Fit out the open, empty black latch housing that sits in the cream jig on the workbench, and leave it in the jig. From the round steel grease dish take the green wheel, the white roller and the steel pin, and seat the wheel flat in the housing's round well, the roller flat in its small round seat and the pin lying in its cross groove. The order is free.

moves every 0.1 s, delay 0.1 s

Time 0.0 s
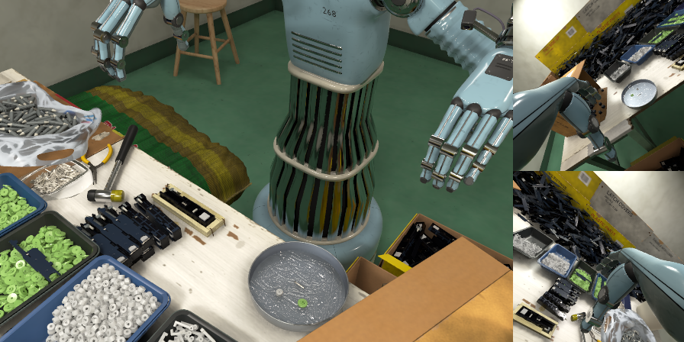C540 R458576413500600500435500424108t516523626i525655627m507655627r489656622l472656603e437552500 L571597378500600500565500576108t516477626i525345627m507345627r489344622l472344603e632607439

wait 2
Lr500512503l500503502
Lr499548501l502530515
Li501500500r500579478l507571508
Lr501576450l509588473
Lr501544452l505561449
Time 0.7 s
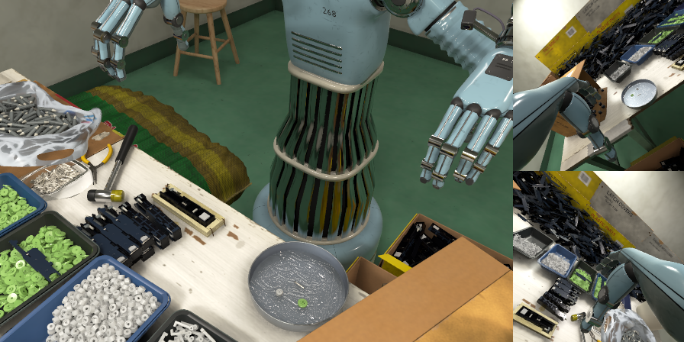C540 R458576413500600500435500424108t516523626i525655627m507655627r489656622l472656603e437552500 L571597378500600500565500576108t516477626i525345627m507345627r488392622l475377618e632607439

Lr501514471l502524457
Ll500503477
Li500501500m500501500r501501497l501501492
L497502499500502500500t500486501i500512500m500512500l501500494
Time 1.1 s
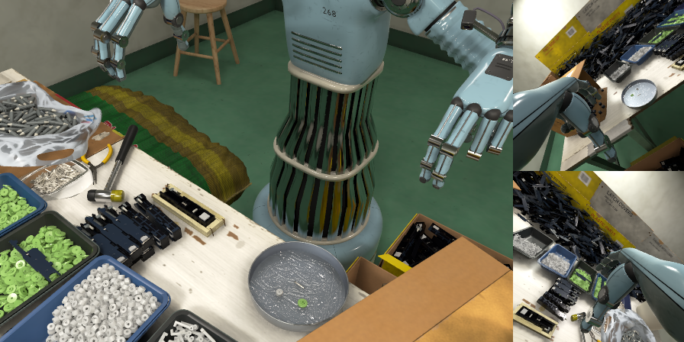C540 R458576413500600500435500424108t516523626i525655627m507655627r489656622l472656603e437552500 L571597378500600500565500576108t516477627i526345627m507345627r490436573l479439568e632607439

L492506496500504500500t500488500
L487511493500505501500t500490500i500512500m500512500
L482514491499505501500t500490500i500512500m500512500l501500500
R500499501 L479516490499506501500i500512500m500512500
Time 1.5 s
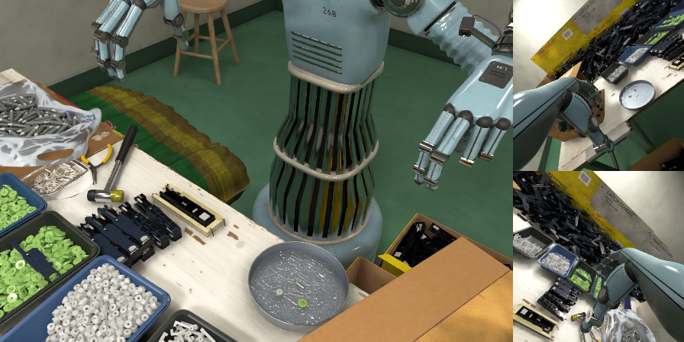C540 R458576413500600500435500424108t516523626i525655627m507655627r489656622l472656603e437552500 L568600376500600500569500573091t516465627i526357627m506357627r490437572l479439563e630608438

L479517489499506500500i500512500m500512500
L479517489499505500500t500494499i500512500m500512500
L479516489499505501500t500493500i500512500m500512500
L479517489499506501500t500488500i500512500m500512500
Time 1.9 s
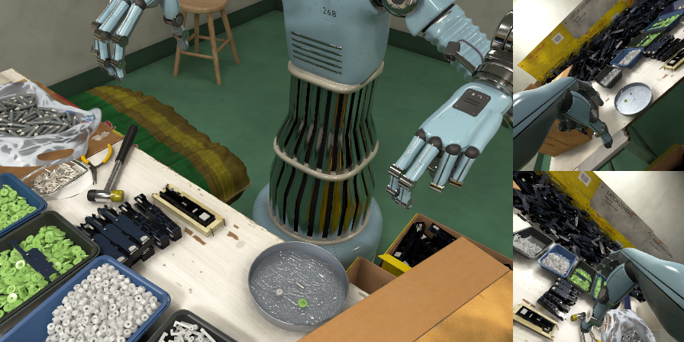C540 R458576413500600500435500424108t516523626i525655627m507655627r489656622l472656603e437552500 L559607371500600500574501567069t516458628i526372627m506372627r490437572l479439563e627610436

L479517489499506501500t500489500i500512500m500512500
L479517489499506501500t500488499i500512500m500512500
L479516490499505501500t500488499i500505500m500505500
L479516490499505501500t500488499i500505500m500505500
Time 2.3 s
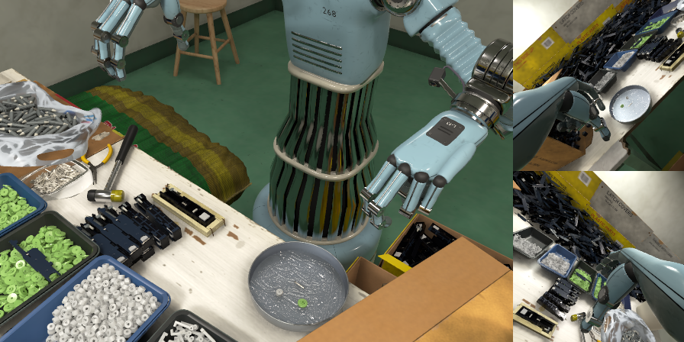C540 R458576413500600500435500424108t516523626i525655627m507655627r489656622l472656603e437552500 L550615366499600499580501560041t516445628i526388627m506387627r490437572l479439563e621612433

L479517489499506501500t500489501i500502500
L479517489499506501500t500495500
L479517489499505501500t500497501
L479517489499505501500t500498500e480507493
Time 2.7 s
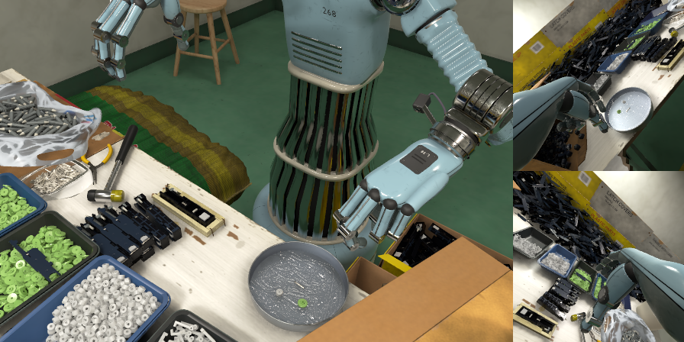C540 R458576413500600500435500424108t516523626i525655627m507655627r489656622l472656603e437552500 L540622362498600499585502552023t516431628i526392627m506392627r490437572l479439563e615614429

L479516489499505501500t500498500
L479516489499505501500
L479517489499506501500
L479517489499506501500
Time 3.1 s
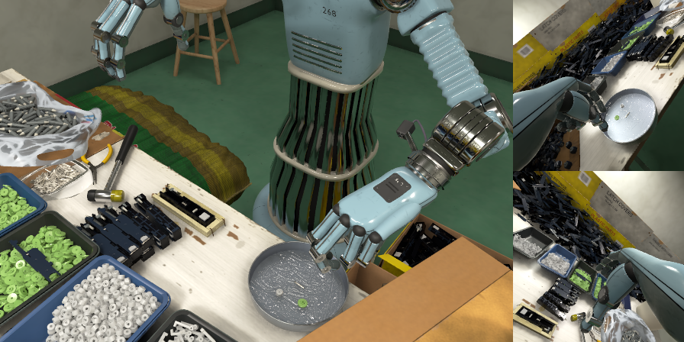C540 R458576413500600500435500424108t516523626i525655627m507655627r489656622l472656603e437552500 L531630357497600499589504545021t516430628i526392627m506392627r490437572l479439563e607616426

L479516489499505501500
L482514491499505501500
L485511493499505501500
L491507495499504500500
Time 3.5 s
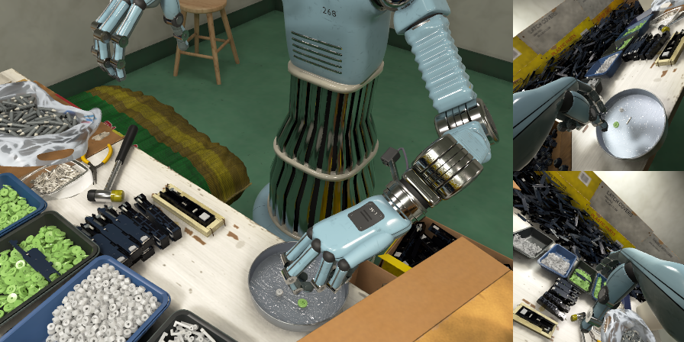C540 R458576413500600500435500424108t516523626i525655627m507655627r489656622l472656603e437552500 L522637352495600499593505537021t516430628i526392627m506392627r490437572l479439563e598617422

hold
hold
hold
hold
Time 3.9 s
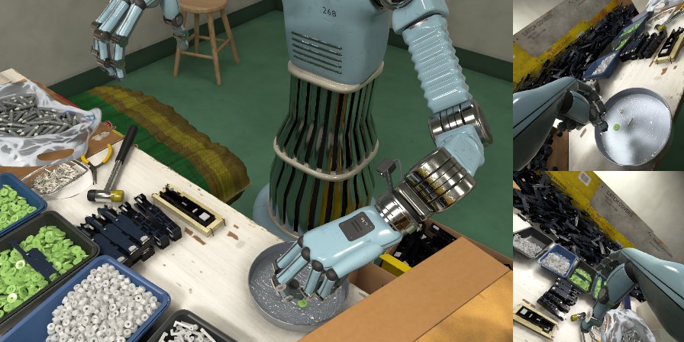C540 R458576413500600500435500424108t516523626i525655627m507655627r489656622l472656603e437552500 L520639351495600498594505533021t516430628i526392627m506392627r490437572l479439563e596616421

hold
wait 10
L499502500
L498513500
L497524499
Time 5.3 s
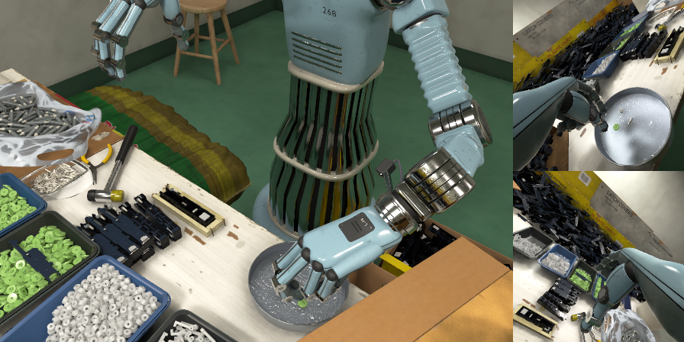C540 R458576413500600500435500424108t516523626i525655627m507655627r489656622l472656603e437552500 L520640351495600498594505534021t516430628i526392627m506392627r490437572l479439563e595616421

L498525499
L499520500
L500513501
L500508501
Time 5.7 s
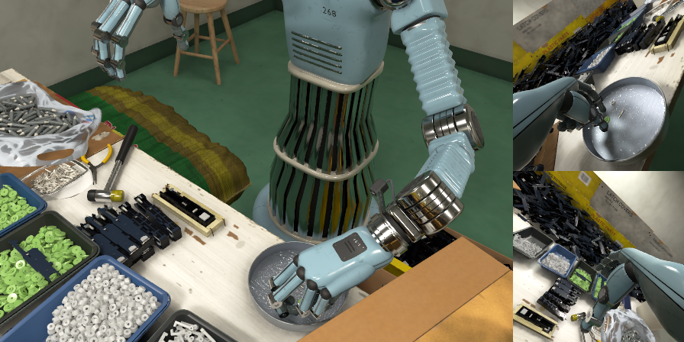C540 R458576413500600500435500424108t516523626i525655627m507655627r489656622l472656603e437552500 L519650350495600498594505534021t516430628i526392627m506392627r490437572l479439563e594620423

L500505500
hold
Lt500501500
hold
Lt499502500
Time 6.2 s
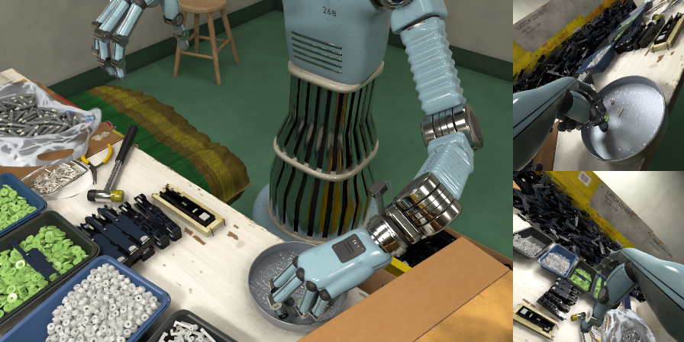C540 R458576413500600500435500424108t516523626i525655627m507655627r489656622l472656603e437552500 L519650350495600498594505534021t516430628i526392627m506392627r490437572l479439563e593620423

L501502501t499504500
L502499502t499495500i500505500m500505500
Lt500492499
Lt501495499i500505500m500505500
Li500505500m500505500
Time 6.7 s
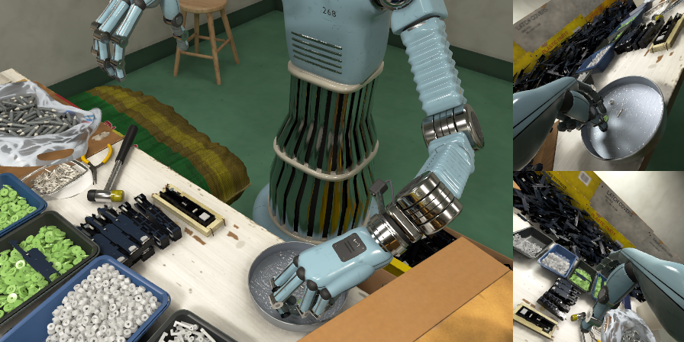C540 R458576413500600500435500424108t516523626i525655627m507655627r489656622l472656603e437552500 L519650351496600498594505534014t516427628i526395628m506396627r490437572l479439563e594620424

Lt500493498i500505500m500505500
Lt500494499i500505500m500505500
Lt500497500i500501500m500505500
Lt500508502m500504500
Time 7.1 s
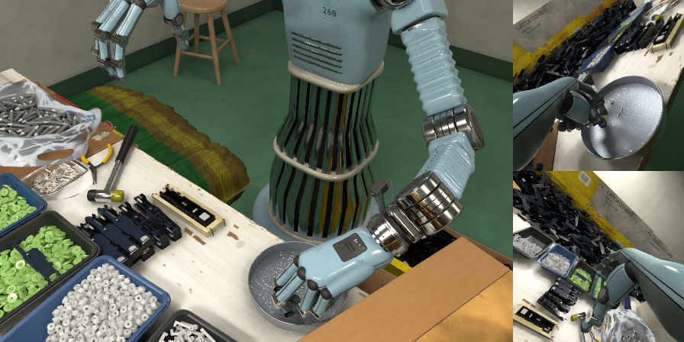C540 R458576413500600500435500424108t516523626i525655627m507655627r489656622l472656603e437552500 L519650351495600498594505534003t516421626i526400628m506402627r490437572l479439563e594620424

Lt501499500i499503500m500500499r500500499
Lt501494498i499504499m500500499r500500497l501500498
Ll501500497
Lt500494498r500500497
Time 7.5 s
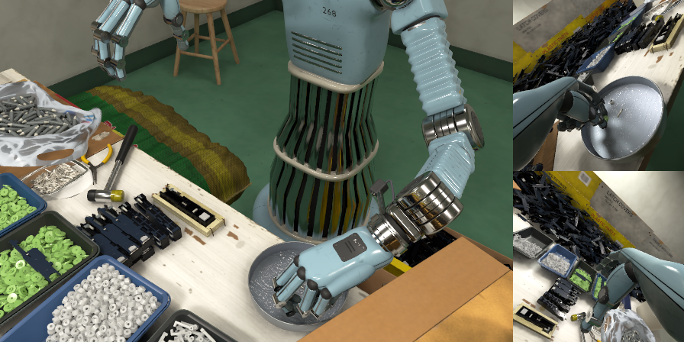C540 R458576413500600500435500424108t516523626i525655627m507655627r489656622l472656603e437552500 L519650351495600498594505534003t516423627i526401628m506404626r490437571l479439563e594620424

Lr500500498l501500498
Lt500498500m500501500r500500498
Li500502500r500500498l501500498
L501500500t501497499i500503499
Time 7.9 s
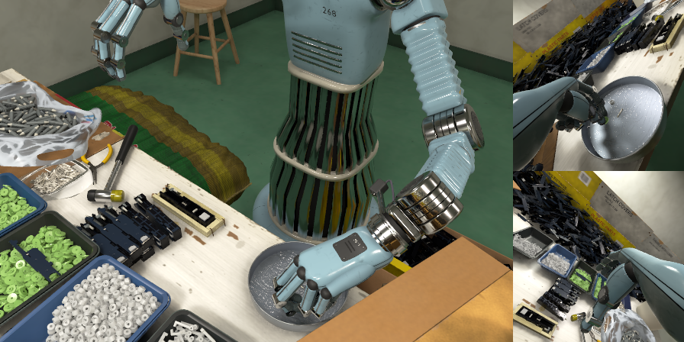C540 R458576413500600500435500424108t516523626i525655627m507655627r489656622l472656603e437552500 L519650351495600498594505534000t516417625i525403627m506404626r491437568l479439560e594620424

Lm500501500r500499498
Lt501497499i499503499
L500499501t501496498i499504499m500502499l501500499
L500498501r499500498
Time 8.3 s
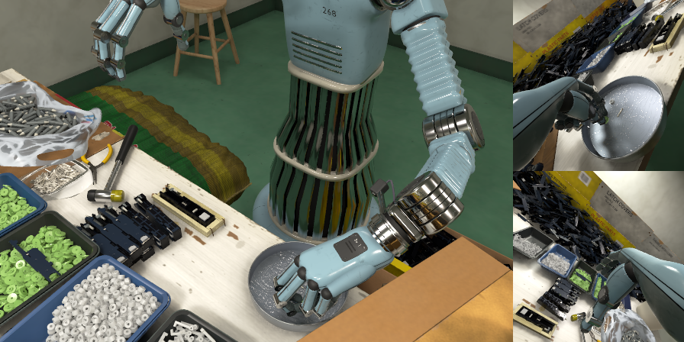C540 R458576413500600500435500424108t516523626i525655627m507655627r489656622l472656603e437552500 L519650351495600498594505534000t516417625i526403627m506405626r491437566l479439558e594620424

L500496500t501495498m500502499
L500494500i499505498l500500499
L500493500t501494498
L500490500t501493497i498506498m500502499r500499499l501500499
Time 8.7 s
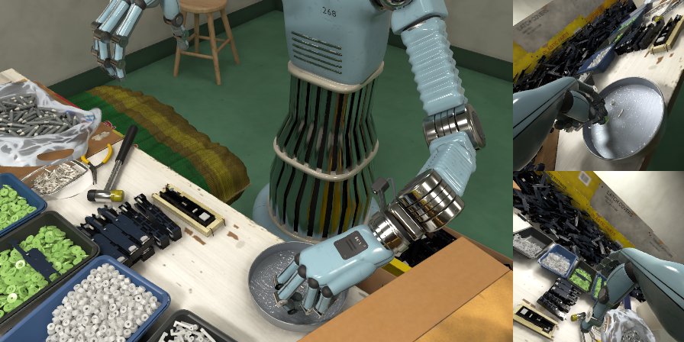C540 R458576413500600500435500424108t516523626i525655627m507655627r489656622l472656603e437552500 L519649351495600498594505534000t516417625i526403627m506406626r491437565l479439557e594620423

L500487500r500499498l501500499
L500487501t501493497m500503499
L500488501t501492497i498507498l501500499
L500493500l501500499
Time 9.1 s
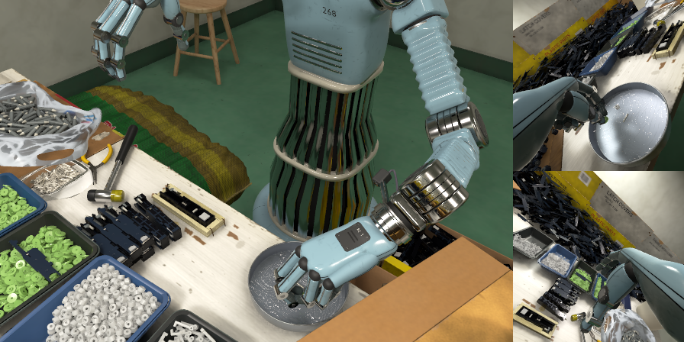C540 R458576413500600500435500424108t516523626i525655627m507655627r489656622l472656603e437552500 L519644351495600498594505534000t516416625i526402627m507406625r491437564l479439556e595618422

L500497500t502491496i499508497m500503499
Lt502491496r499500499l501500499
Lt502490496
L499499501i498509497m499504499r499499498
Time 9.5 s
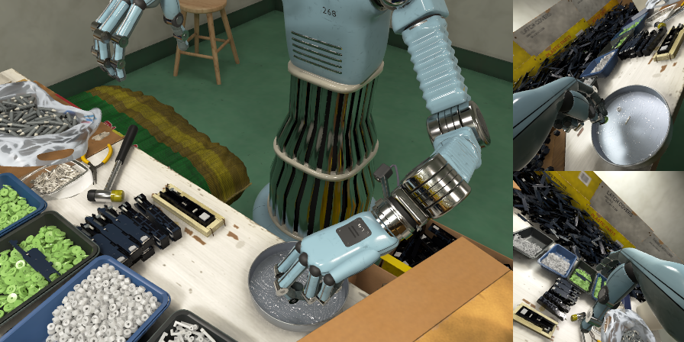C540 R458576413500600500435500424108t516523626i525655627m507655627r489656622l472656603e437552500 L519642351495600498594505534000t516416625i526402627m507407626r491437563l479439555e595617422

L492496508500497500500t502489495i497509497l501500499
L483493517500493500500
L474493528500491500500t502489495m500505498
L466494536500490500500t502488495i498510496r500500499l500500499e490519513
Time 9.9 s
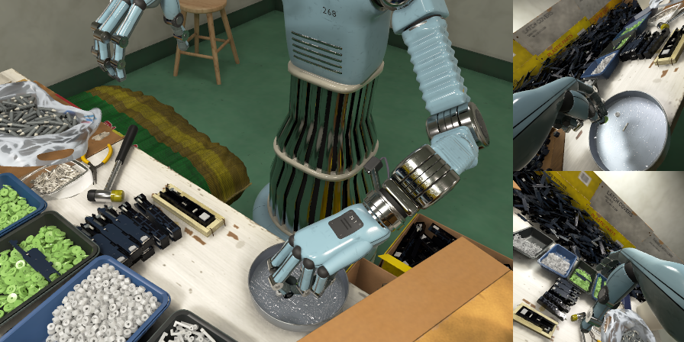C540 R458576413500600500435500424108t516523626i525655627m507655627r489656622l472656603e437552500 L516641354496600498592505538000t516415624i526402628m506407626r490436562l479438554e595619423

L462495539500490500500i498511496
L460496539500491501500t502487494r500499498
L461497539500491501500t502487494i497511496m499505498l501500499
L461498540500491500500t502486494m499506498
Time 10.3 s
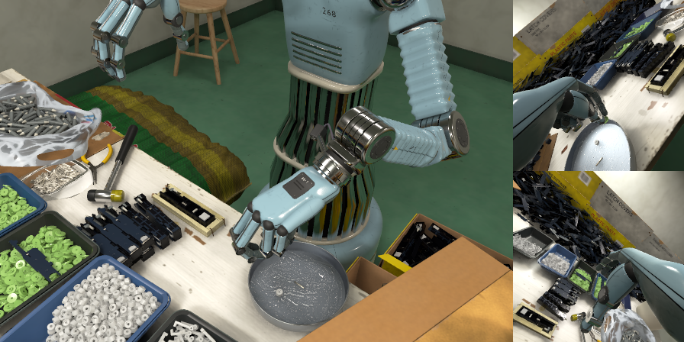C540 R457576413500600500435500424108t516523626i525655627m507655627r489656622l472656603e437552500 L500638370496600497585505552000t516415624i526402628m507407626r490436561l478438554e589627429

L461498540500491500500i497512496
L461498539500491500500t502485493m500506497l501499499
L462500539500491500500m500506497r500500499
L463502538500491500500i497513495l500500499
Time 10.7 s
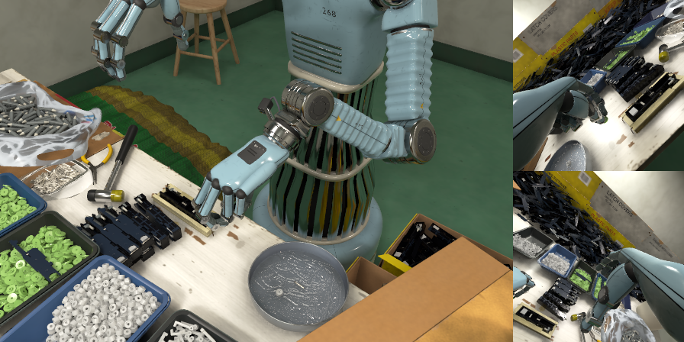C540 R458576413500600500435500424108t516523626i525655627m507655627r489656622l472656603e437552500 L483638387496600496577505564000t516415624i526402628m506408625r490436560l479438553e575633434

L469504532500491500500t503485492m499507497l500500499
L477506524500492500500t503484492i497514495r499499499
L487504513500495500500
hold
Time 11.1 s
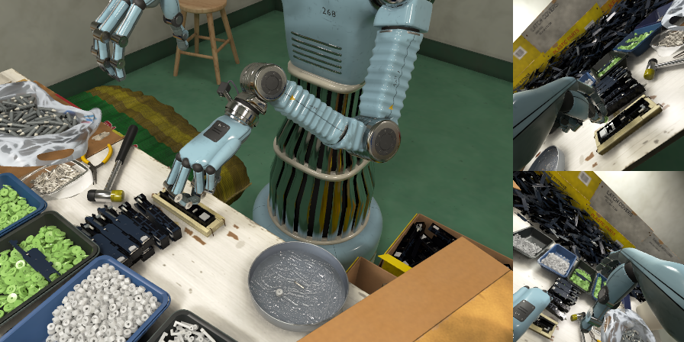C540 R457576413500600500435500424108t516523626i525655627m507655627r489656622l472656603e437552500 L469639401496600496568506574000t516414624i526401628m506408625r490436559l478438552e560636442

hold
L501500500
hold
hold
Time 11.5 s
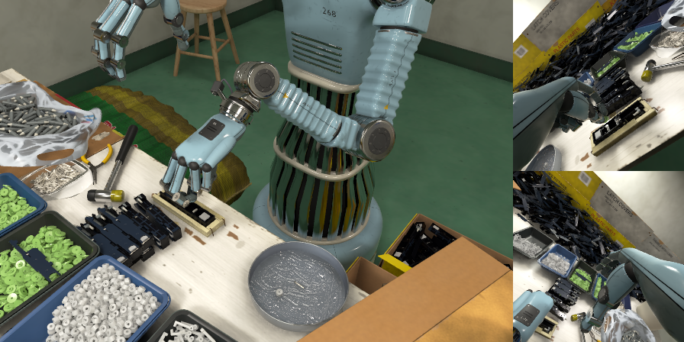C540 R458576413500600500435500424108t516523626i525655627m507655627r489656622l472656603e437552500 L468640402496600496566505575000t516414624i526401628m505409625r490435558l478437552e559636443

L500505500500498500500
L500510501500497500500
L500511501500497500500
L500510501500498500500
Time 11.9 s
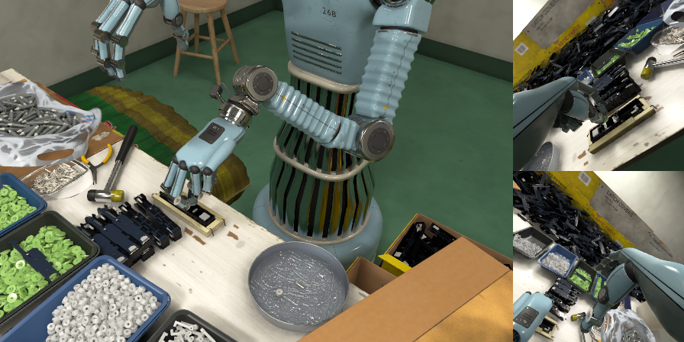C540 R457576413500600500435500424108t516523626i525655627m507655627r489656622l472656603e437552500 L468643402497600496564505576000t516414624i526401628m505409625r490435558l478437552e559637444

L500507501
L500505501
L500503500
hold
